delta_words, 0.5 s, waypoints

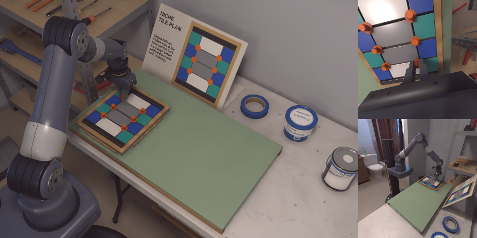R -215 1085 1048, 1 100 0, -85 0 53, 13. Base. Camera 1917, 0 76 65, 100 0 0

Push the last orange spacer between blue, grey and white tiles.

R left 7 down 5 away 5 ccw 1 close 6 B500500500
